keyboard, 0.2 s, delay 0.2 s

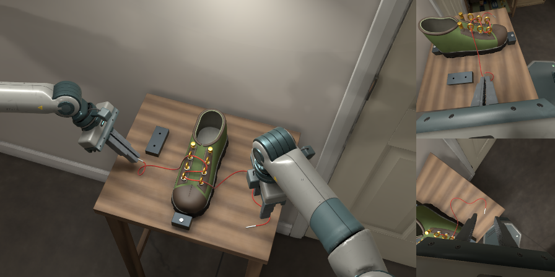R 137 1128 514, 0 100 0, 20 0 -98, 50. L -199 1223 695, 55 82 -16, -28 0 -96, 3. Base. Camera 1279, 1 85 53, 100 -1 0

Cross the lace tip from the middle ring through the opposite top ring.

L> a1 f9 s4 q1 x3
